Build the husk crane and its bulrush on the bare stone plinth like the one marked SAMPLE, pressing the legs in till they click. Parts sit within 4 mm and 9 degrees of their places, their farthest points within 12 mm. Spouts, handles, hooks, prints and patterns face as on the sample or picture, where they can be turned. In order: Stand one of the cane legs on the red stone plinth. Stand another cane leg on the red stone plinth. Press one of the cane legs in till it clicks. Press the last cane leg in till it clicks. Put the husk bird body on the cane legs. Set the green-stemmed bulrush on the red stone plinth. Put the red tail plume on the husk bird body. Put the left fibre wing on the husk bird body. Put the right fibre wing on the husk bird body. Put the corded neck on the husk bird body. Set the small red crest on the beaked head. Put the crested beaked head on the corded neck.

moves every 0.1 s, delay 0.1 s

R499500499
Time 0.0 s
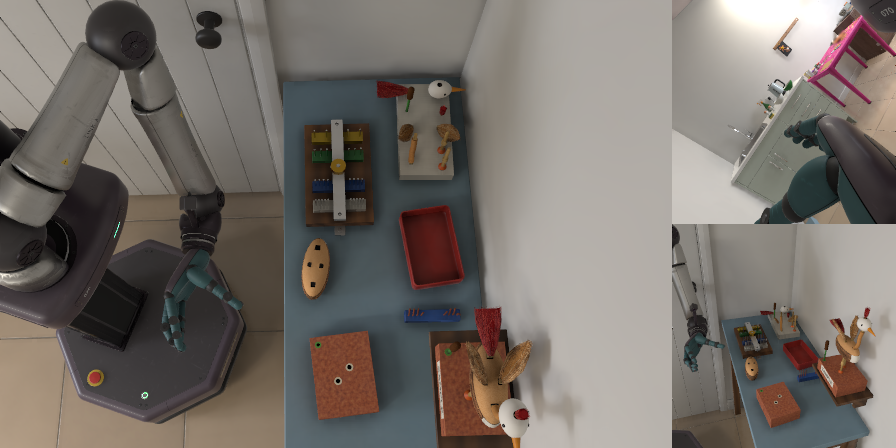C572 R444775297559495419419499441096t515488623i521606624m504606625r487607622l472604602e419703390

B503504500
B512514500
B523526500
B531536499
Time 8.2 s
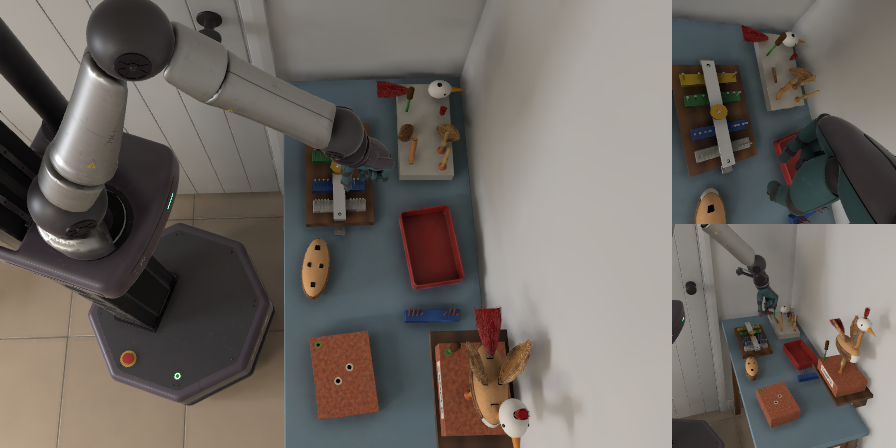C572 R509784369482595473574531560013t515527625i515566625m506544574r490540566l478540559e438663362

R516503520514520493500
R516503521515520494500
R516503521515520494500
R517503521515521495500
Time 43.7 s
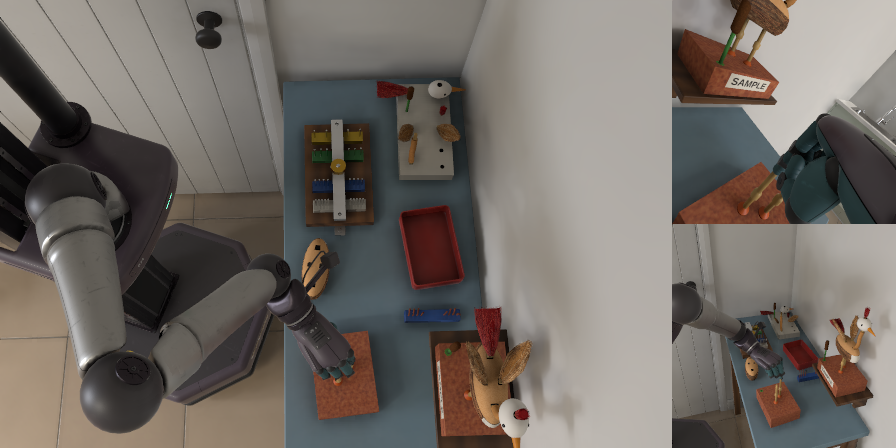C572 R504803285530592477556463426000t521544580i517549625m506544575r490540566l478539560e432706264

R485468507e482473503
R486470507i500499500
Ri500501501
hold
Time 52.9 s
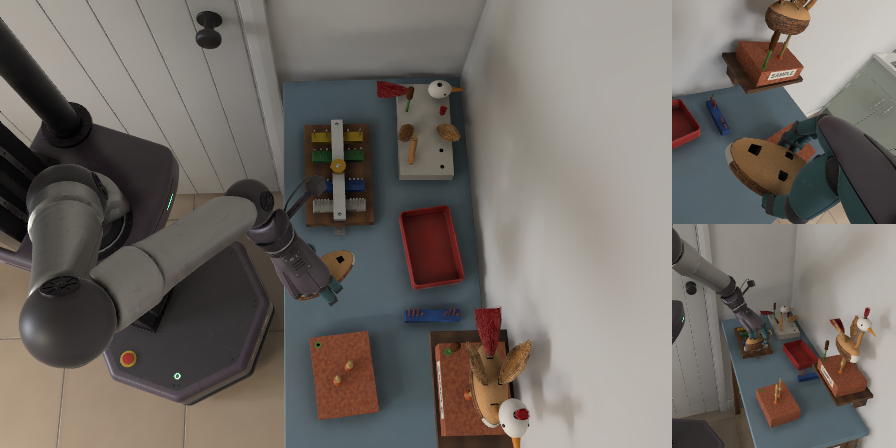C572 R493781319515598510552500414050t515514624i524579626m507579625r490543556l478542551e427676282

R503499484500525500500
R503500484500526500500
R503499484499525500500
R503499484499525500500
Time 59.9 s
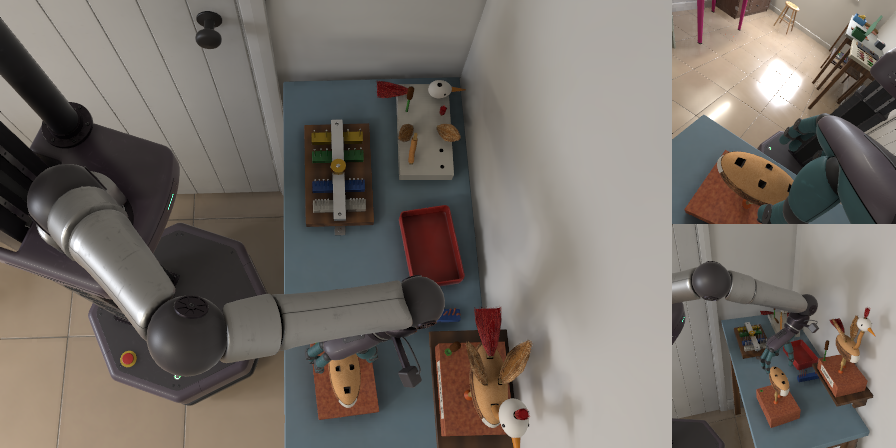C572 R503788283501598483401498487075t515502624i524592626m506591625r490541565l479539559e452701281

Rm500499500
Rt500497500i498504500m499487497
Rt500492500i495509499m499465482
Rt500488499i493512498m499459463r500499501
Rt500489499i494510498m501469455
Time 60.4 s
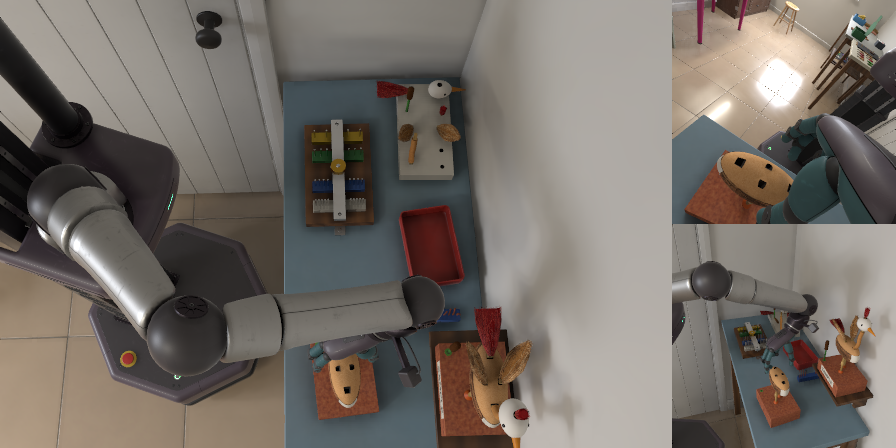C572 R503788283501598482401498487070t515494624i519600625m505557607r490541566l479539559e452701281

Ri498505499m501487469
Ri498501500m501496486
Rm500499496
Ri499500500
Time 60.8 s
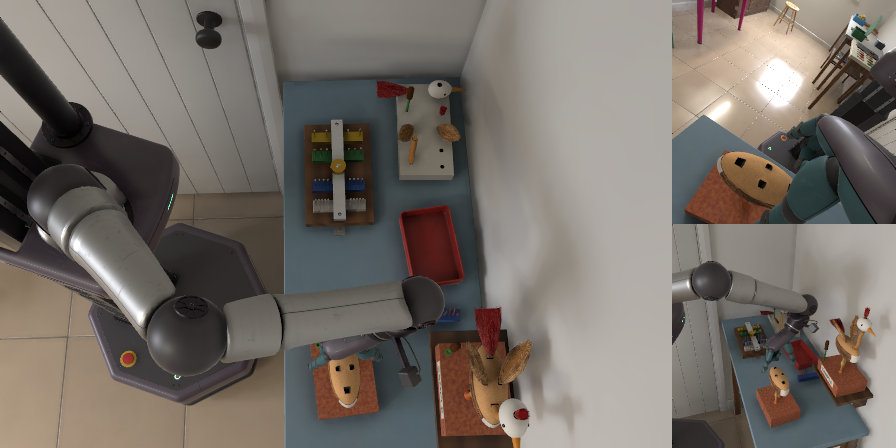C572 R503788283501598482401498487072t515488623i515605624m506544576r490540566l479539559e452701281

R501500511499496498500t500517501i500490501m500500499
R504501530498489496500i500488501
R508502548497482493500t500515501i500486501
R510503560496478492500t500513500i500488500
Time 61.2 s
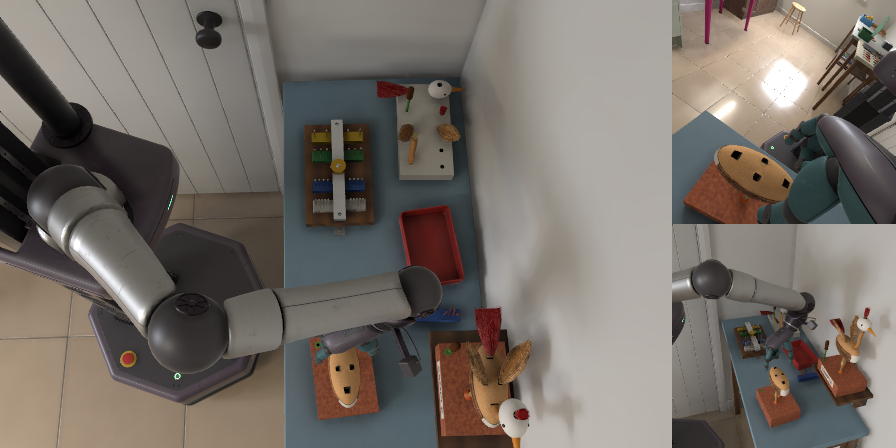C572 R504789290506598481402501478049t515504624i515592625m506544575r490540566l479539559e453700284

R510504563496477491500t500514500i500488500
R510504564496476491500t500513500i500489500
R510504563496476491500t500511500i500488500
R510504563496476491500t500508500i500488500e519498530
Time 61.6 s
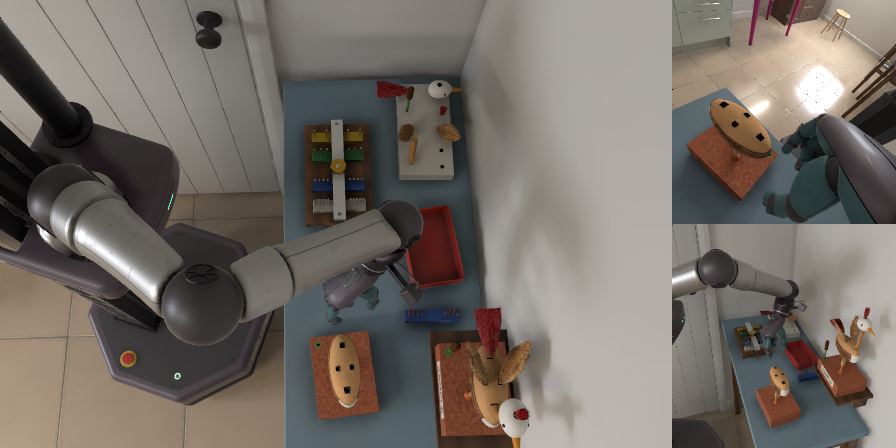C572 R508790310520596480412509453027t515519624i515577626m506544575r490540566l479539559e458696292

R510504563496476491500t500501500i500496500m500500499r500500499
R511505562497476492500t500501500i500496500
R511504562497476492500i500497500
R511504562497477492500t500506499i500492499m500500499r500500499l500500499
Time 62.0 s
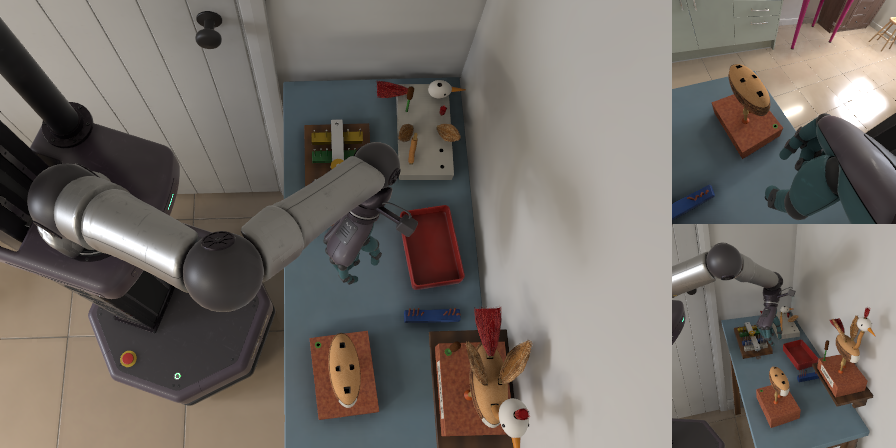C572 R513792330534593483429514431020t515522624i515570626m506544574r490540566l479539559e465696303

R510504562496477491500t500502500i500497500m500500501r500500501l500500501
R510505562496476491500t500501500i500501500m500500501r500500501l500500501
R510505562496476491500e516507539
R510505561496476491500
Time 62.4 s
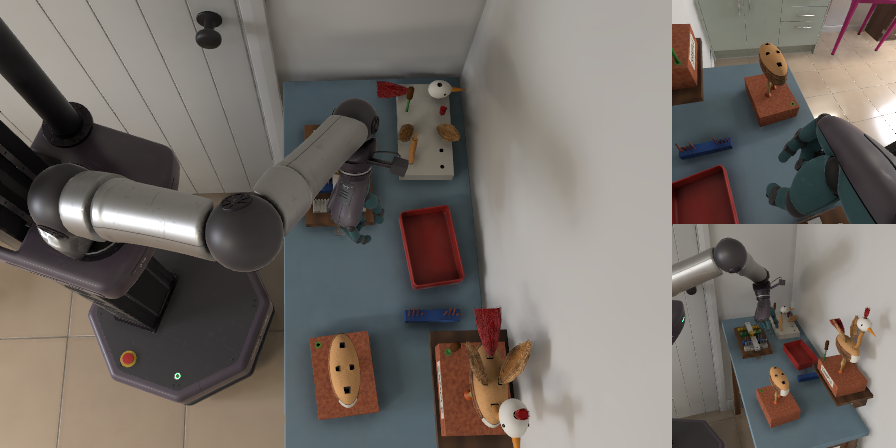C572 R517793351546588490450516415017t515524624i516569625m506544574r490540566l478539560e470697316

R511504561496476491500
R511504561496476491500
R511504561497476491500
R511504561497476491500
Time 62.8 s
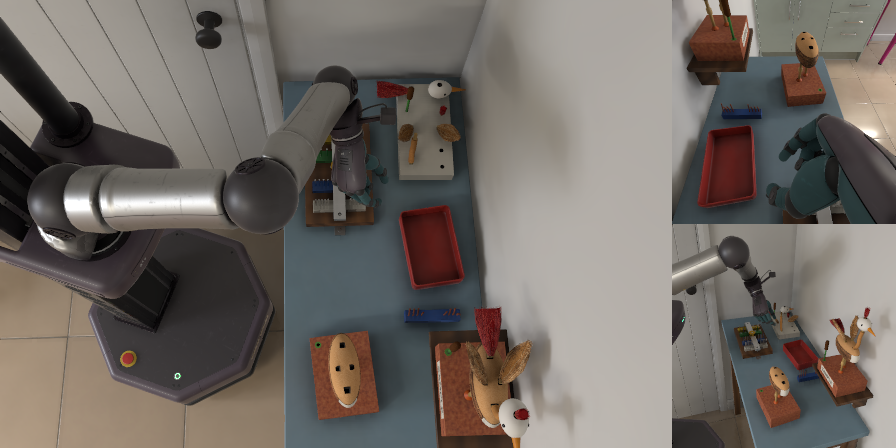C572 R521795371556583500476516404017t515524624i516569625m506544574r490540567l478539560e474700330

R511504560497476491500
R511504560496476491500
R511505560496476491500e504514539
R511504561496476491500
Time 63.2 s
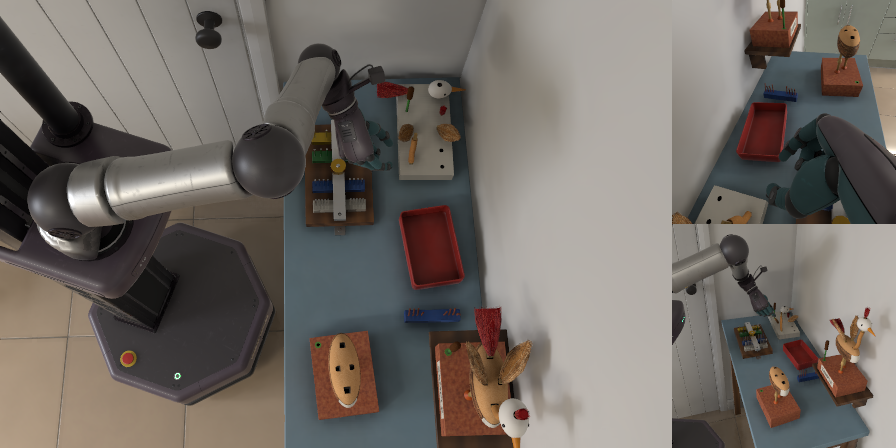C572 R525796391562577512504512401017t515524624i516569625m506544574r490540567l478539560e475703343

R512504561496476491500
R512504561496476491500
R512504560496476491500
R512506558497477491500
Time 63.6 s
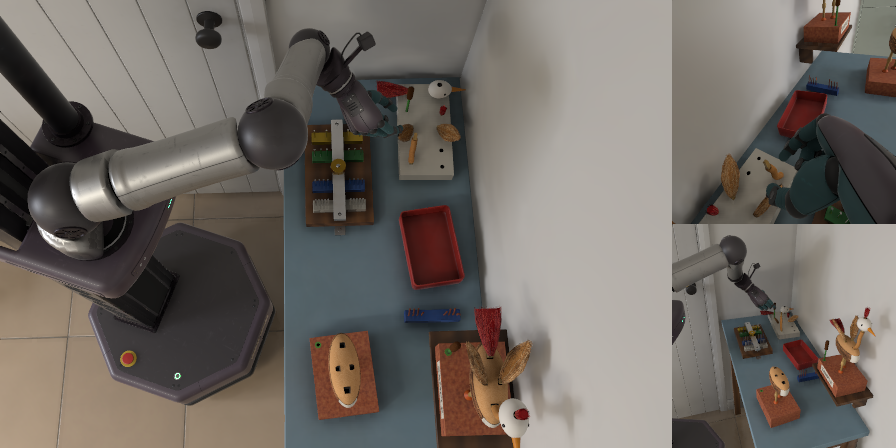C572 R529798412564572525530506405017t515524624i516569625m506544574r490540567l478539560e475707355

R513510552497480492500
R515518543498484494500
R513520530499490496500
R509515516499494498500
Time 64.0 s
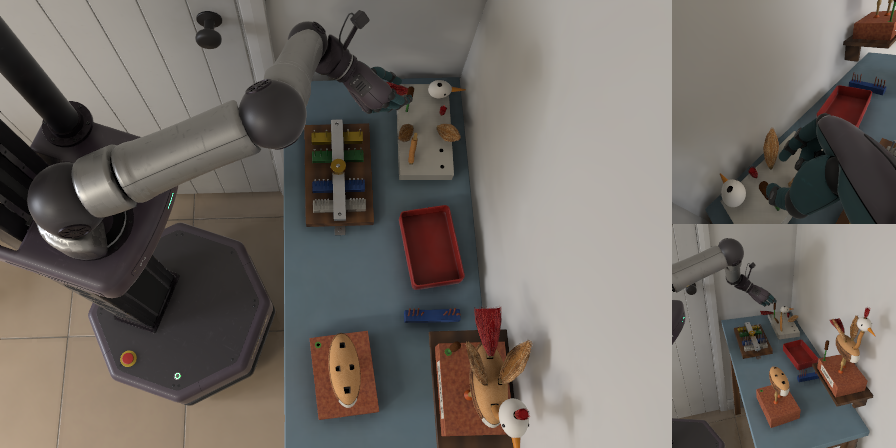C572 R534802427563569536549501413017t515524624i516569625m506544574r490540567l478539560e475714365

hold
hold
hold
hold
hold
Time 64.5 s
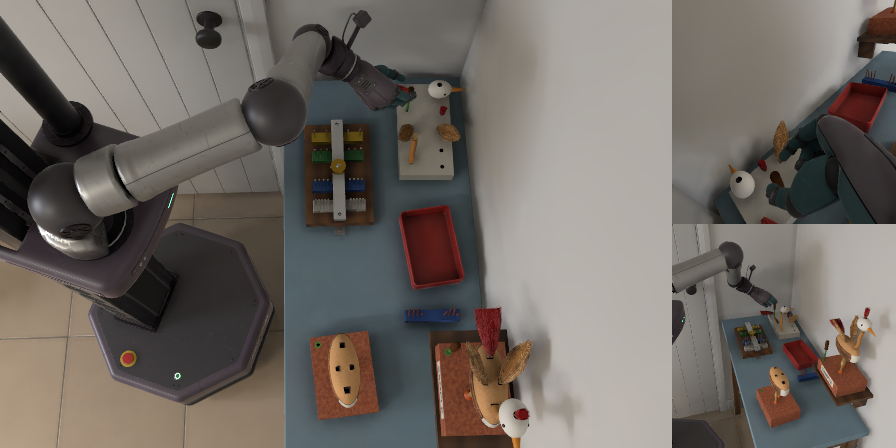C572 R535804429563568537551500414017t515524624i516569625m506544574r490540567l478539560e475716366

hold
R498499499
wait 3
R501507500
R504515501
R506519502
R505517503
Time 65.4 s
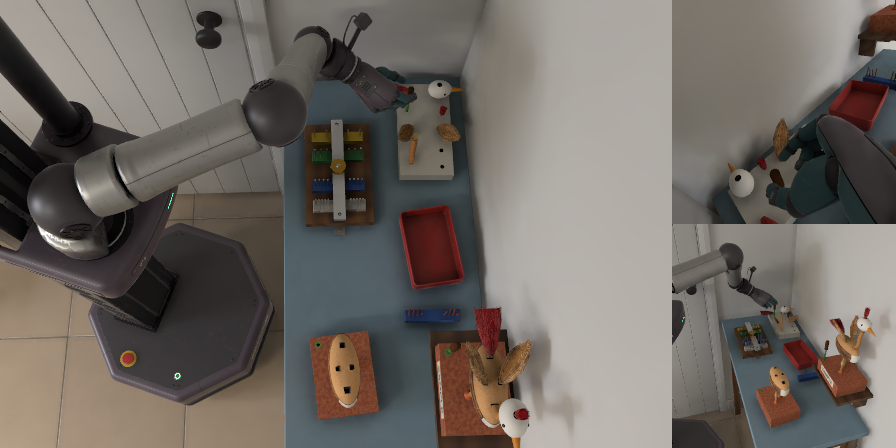C572 R536808429563568537551500414017t515524624i516569625m506544574r490540567l478539560e475719367

R503510501
R501505500
hold
hold
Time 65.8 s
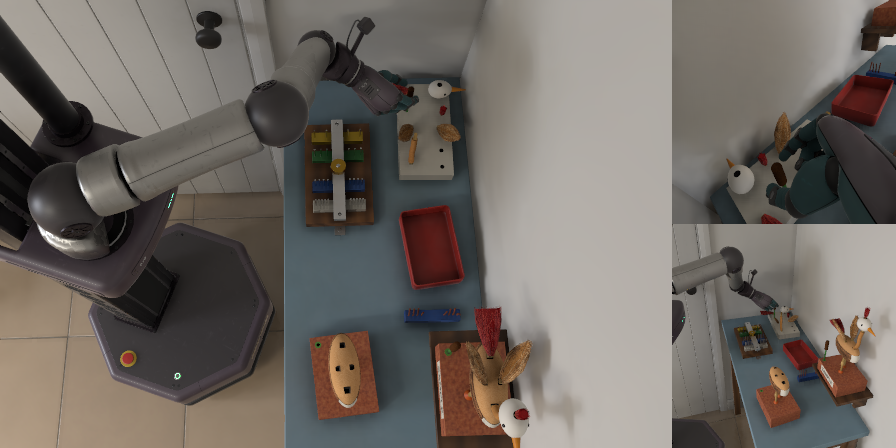C572 R537811430563568537551500414017t515524624i516569625m506544574r490540567l478539560e475721368

hold
R499500500t500505500i499495500
hold
Ri500495500
Rt500504500i501494500
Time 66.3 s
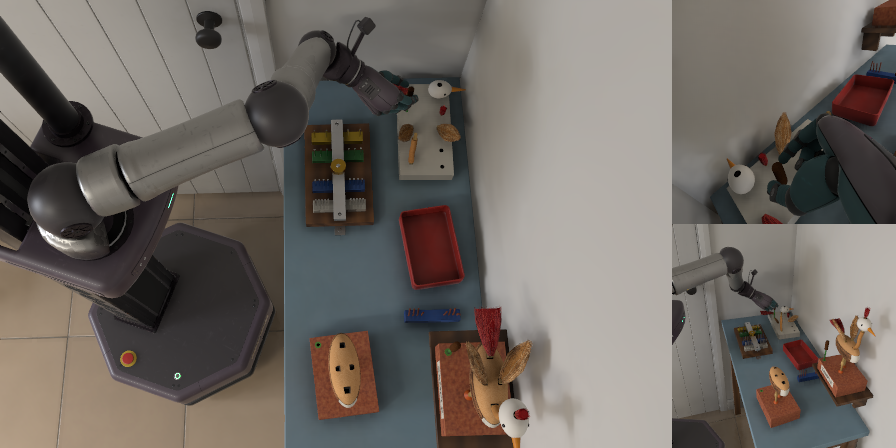C572 R538811430563568537551500414010t515529624i515565626m506544574r490540567l478539560e475721368

Rt500504500i501494500
Rt500504500i501494500
Rt500504500i500494500
Rt500502500
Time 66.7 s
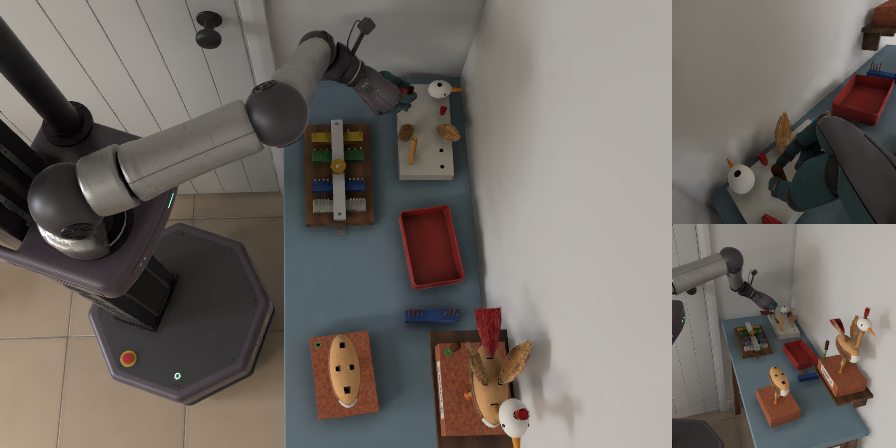C572 R538811430563568537551500414004t515532625i516559626m506544574r490540567l478539560e475722368

Rt500504499i500495498m500500499r500500499l501500499
Rt501509497i502492496m500500497r500500497l501500498
Rt501512496i502489495l501500497
Ri502490496m500500497r500500497
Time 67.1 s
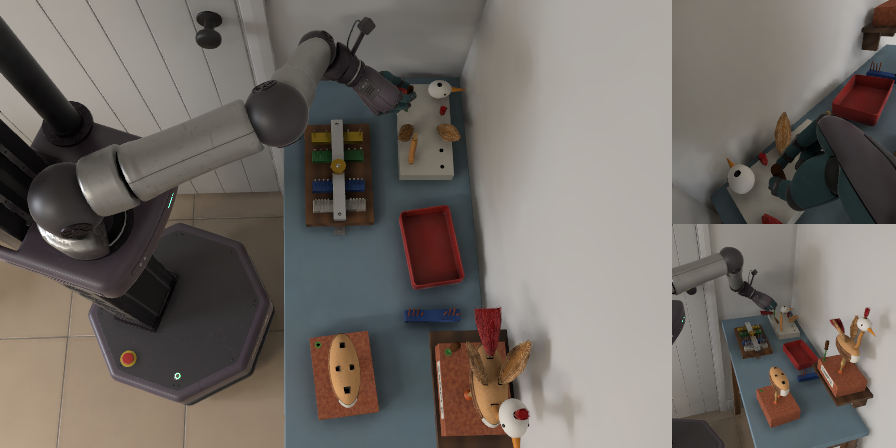C572 R538811430563568537551500414002t515533624i516557625m506544572r490540564l479539558e475722368

R499497499i502489497m500500497r500500497l501500497
R499494499m500500497r500500497
R499489499m500500497r500500497l500500498
R499485499i501488496m500500497r500500497l500500498
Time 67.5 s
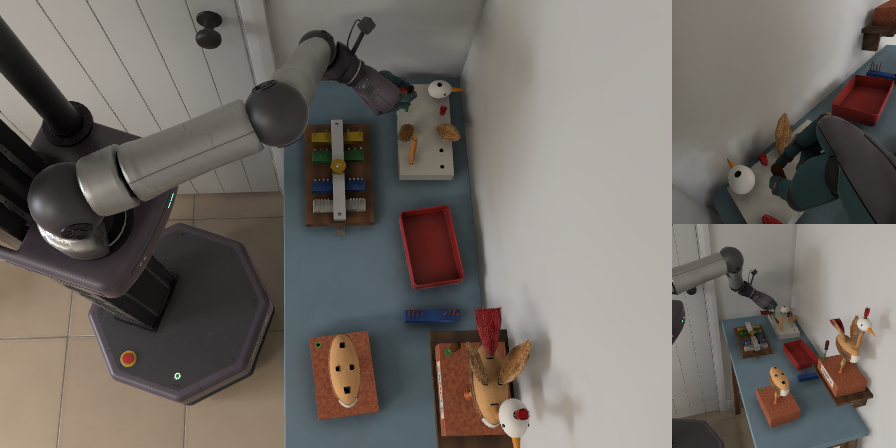C572 R538810430563568537551500414002t515534624i517558626m506544569r490540561l479539555e475721368

R499482499
R498479499m500500497r500501497l500501498
R497474498501501500500
R495469495501502500500m500500497l500501498
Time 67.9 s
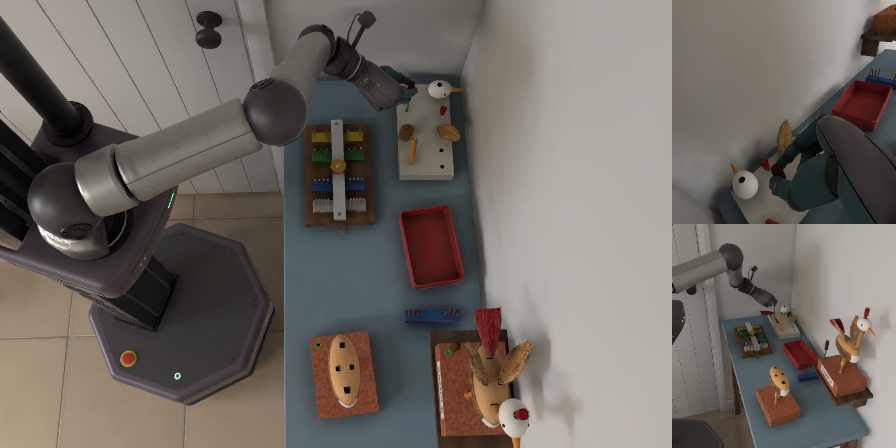C572 R537804430563568537551500414002t515533624i516557626m506544565r490540558l479540553e475716367

R489468486500504500500
R481470476500507500500m500501498r500501499l500501499e498476484
R472474464500511500500e498475480
R465477455500514500500e498476477
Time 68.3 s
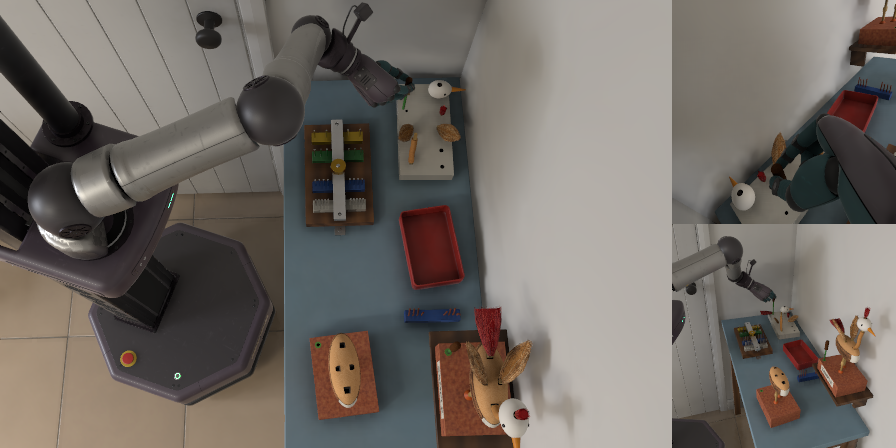C572 R533794424565568533545501411003t515533624i516557626m506545563r490541557l478541551e474708362

R461480448500515500500r499501499l500501500
R459482444500516500500
R460484441500518500500
R461487440500519500500
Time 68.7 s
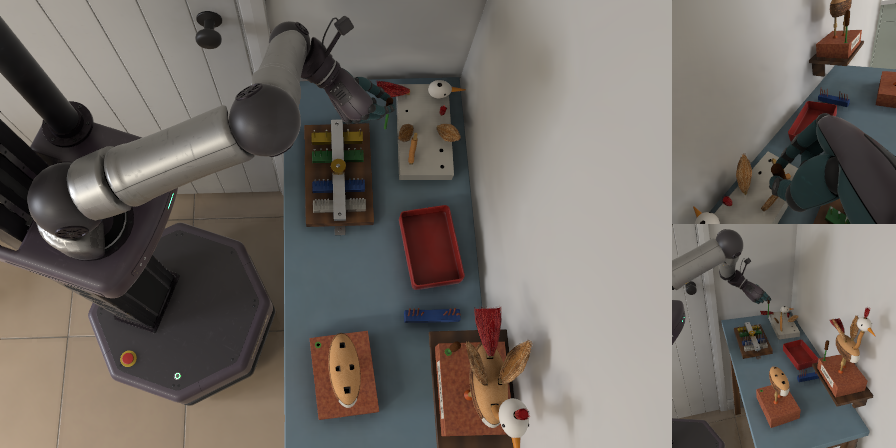C572 R521788406570568522529501404003t515533624i516557626m506545563r490542556l478542551e473700353

R464489439500519500500
R466492437499520500500
R469495435499521500500
R470497434499522500500e498492472
